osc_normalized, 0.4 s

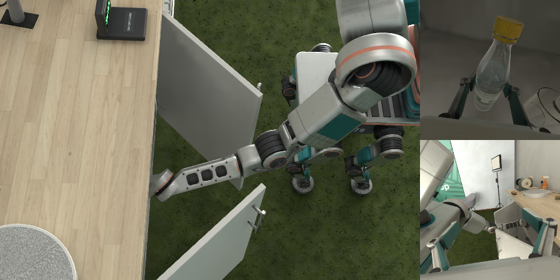R 415 -62 1148, -2 100 -7, 100 3 8, 144. L 932 481 616, 90 -5 -43, -5 -100 0, 58. Camera 600 1116 2196, -2 -47 -88, -100 -2 3

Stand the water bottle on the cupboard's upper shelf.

[0.000, 0.000, 0.000, 0.000, 0.000, 0.000, -1.00, 0.003, -0.002, -0.007, -0.010, 0.004, -0.001, -0.35]
